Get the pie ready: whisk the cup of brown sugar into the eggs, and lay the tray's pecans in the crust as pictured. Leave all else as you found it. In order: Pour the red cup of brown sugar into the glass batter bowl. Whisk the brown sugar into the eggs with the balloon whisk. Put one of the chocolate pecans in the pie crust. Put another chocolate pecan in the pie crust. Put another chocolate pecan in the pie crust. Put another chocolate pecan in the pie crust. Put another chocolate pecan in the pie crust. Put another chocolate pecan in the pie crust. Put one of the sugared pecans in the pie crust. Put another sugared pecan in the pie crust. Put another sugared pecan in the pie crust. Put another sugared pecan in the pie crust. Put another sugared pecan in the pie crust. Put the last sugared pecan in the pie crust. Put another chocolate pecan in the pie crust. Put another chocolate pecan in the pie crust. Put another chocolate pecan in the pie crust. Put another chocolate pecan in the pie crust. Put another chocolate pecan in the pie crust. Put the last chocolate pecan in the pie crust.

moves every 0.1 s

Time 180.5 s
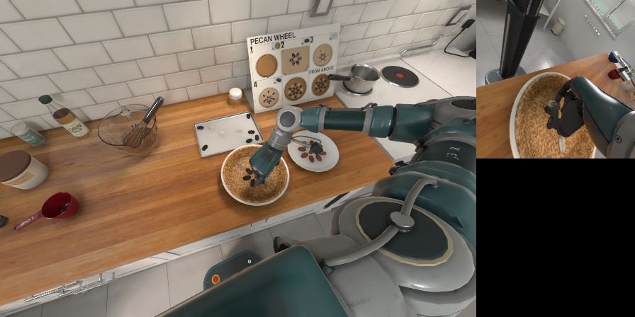C558 R520640314500600501434501425004t518533606i519560607m507544565r490543557l478541552e600561299 E476558

R513529484
R504526494500501500500
R500517498
hold
hold
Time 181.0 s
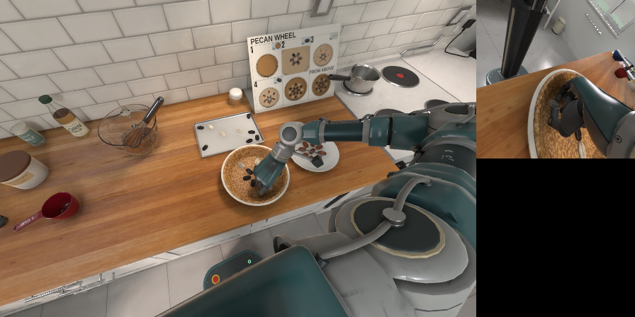C558 R524651309500600501433500426004t518533606i519560607m507544565r490543557l478541552e601563298 E476558

R500499498
hold
hold
R499500499t500502499i500497499
R499501499t500501500i500499500
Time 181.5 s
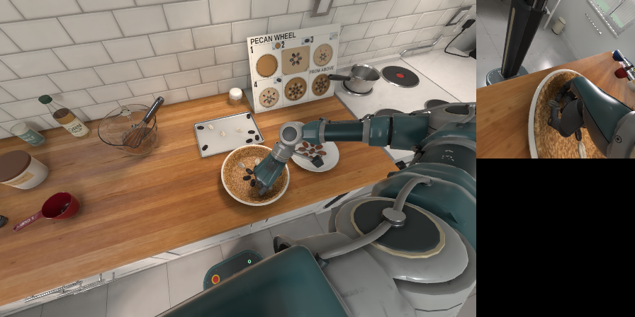C558 R524651310500600501433500426004t518533606i518560607m507544565r490543557l478541552e601563298 E476558

Rt500499500i500501500
R500500498t500498500i500502500
Rt500497501i500503500
R500498498t500497500i500503500
R499491499i500503500
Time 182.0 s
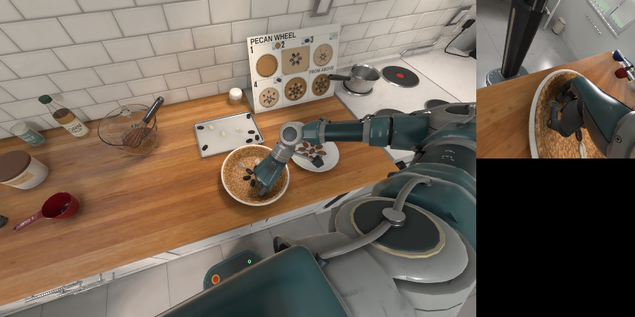C558 R524651309500600501433500426009t518530606i518564607m507544565r490543557l478541552e601563298 E476558

R498482501m500500502r500500502l500500502
R492473509500501500500t500499500i499501500m500499505r500498503
R485470519500502500500m500500506r500497504l501499505
R473478535500504500500m500500506r500499503l500499503
R464489548500505500500m500500505r500500502l500500503e470512531
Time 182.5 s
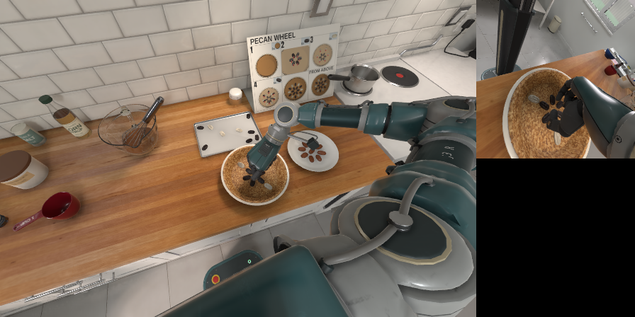C558 R518640318500600501431500428011t518528606i518565607m507544571r490540561l478540556e598562301 E476558

R459497554500506500500r500500502l500500502e462512536
R459499555500506499500r500499503
R460499555501506499500r500500502
R460499555501507500500r500500502l501500501
R460499554501507500500
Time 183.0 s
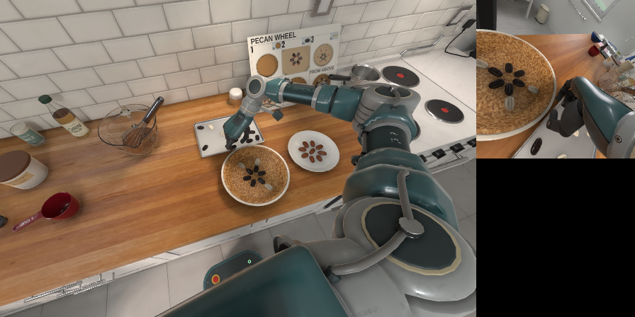C558 R497639346500600500423500436011t518528606i518565607m507544574r490540565l478540558e576569318 E476558

R460500554501506500500l500499501e443508525
R462503551501505500500r500500501l500499501e442505520
R467508543501505500500e444506515
R478516528502504500500
R489520514
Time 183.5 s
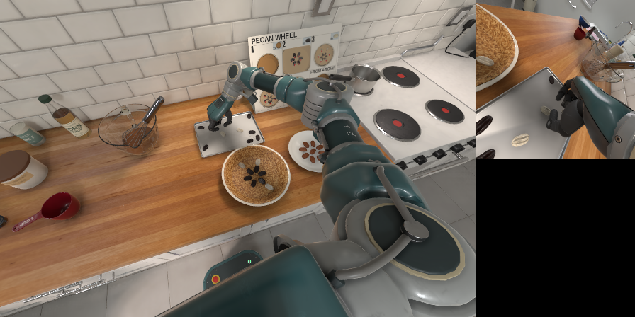C558 R480643370500600499418500443011t518528606i518565607m507544574r490540566l479539560e550573326 E476558

R498515504
R500506500
hold
hold
R501508497500500500500
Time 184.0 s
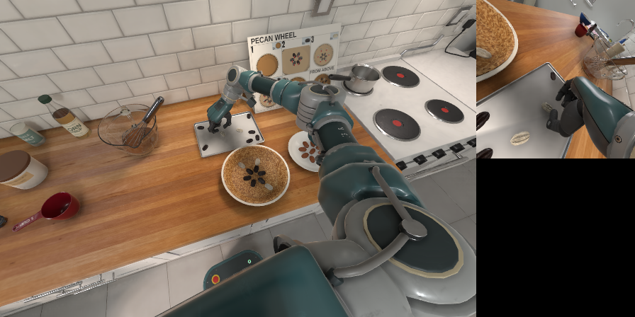C558 R479646371500600500418500443011t518528606i518565607m507544574r490540566l479539560e546575326 E476558

R502516496
R502519496
R501515497
R500508497
hold
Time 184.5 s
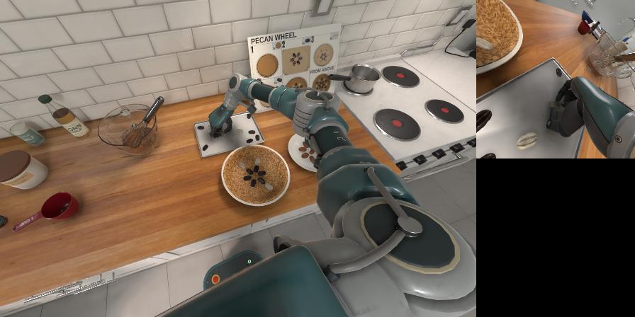C558 R480653370500600500418500443010t518528606i518565607m507544574r490540566l479539560e545579325 E476558

Ri500501501
Rt500500501
Rt500502501i500499502
Rt500505500i500496501
Rt500505500
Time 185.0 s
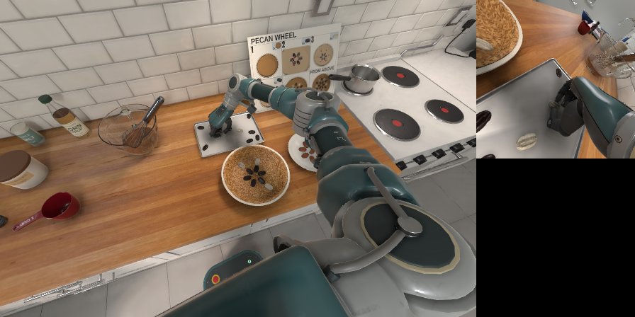C558 R479653370500600500418500443006t518531606i518562607m507544574r490540566l479539560e545579326 E476558

Ri500495500
Rt500501500
R502502499t500499499i500499499l500500499
Rt500501498i500497498m500500497r500500497l501500497
Ri500498499
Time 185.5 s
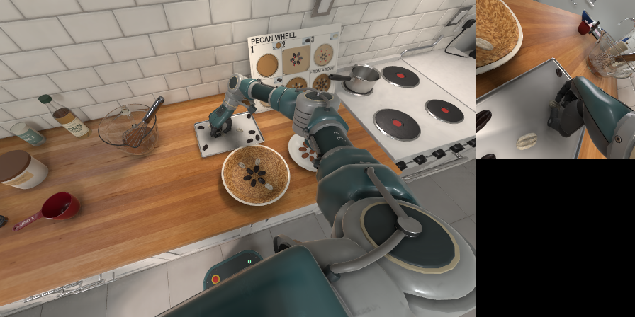C558 R480653370500600500418500443005t517532605i518560606m507544572r490540564l479539558e545579326 E476558

Rt500503499i500497500m500500497r500500497l501500497
Rm500500497r500500497l500500497
Rm500500497
Rm500500497r500500497l500501498
Rm500500497l500501498
